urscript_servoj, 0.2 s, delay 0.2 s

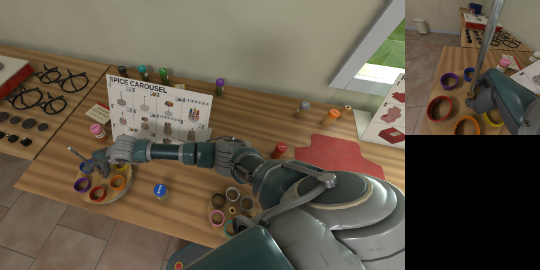R joints 38 12 -65 79 -147 43 -133, 524 172 74, -15 41 -90, 93 36 1, 10, tips 15 29 124, 15 63 125, 6 45 63, -10 43 56, -22 42 51. Torso joints 815. Base. Head -29 57. Camera 115 -35 742, 47 -26 -84, -48 -88 0
servoj([0.6545, 0.2046, -1.1398, 1.3727, -2.5697, 0.7498, -2.3249])
rq_move(229)
set_thumb([0.015, 0.029, 0.124])
set_index([0.015, 0.063, 0.125])
set_middle([0.006, 0.045, 0.063])
set_ring([-0.010, 0.043, 0.056])
set_little([-0.022, 0.042, 0.051])
set_torso([0.815])
set_base([0.000, 0.000, 0.0000])
set_head([-0.4997, 1.0008])

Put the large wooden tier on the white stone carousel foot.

servoj([0.6561, 0.2090, -1.1334, 1.3939, -2.5794, 0.7705, -2.3062])
rq_move(203)
set_thumb([0.015, 0.021, 0.124])
set_index([0.015, 0.071, 0.125])
set_middle([0.006, 0.045, 0.065])
set_ring([-0.010, 0.042, 0.057])
set_little([-0.022, 0.041, 0.052])
set_base([0.000, 0.000, -0.0001])
